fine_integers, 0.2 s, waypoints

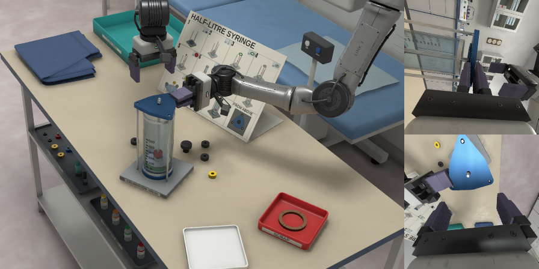R 562 -105 335, 0 0 -100, 99 -15 0, 94. L 509 -61 247, 100 1 0, 0 0 100, 10. Base. Camera 1433 1037 1191, -55 -59 -59, -76 65 6
56201,-10541,33462,23788,20509,-30,9400,50888,-6121,24661,12081,12149,12145,984,0,0,0

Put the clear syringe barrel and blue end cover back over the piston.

56249,-10585,33523,23694,20535,-88,9400,50888,-6121,23861,12153,12085,12002,0,14,40,-1
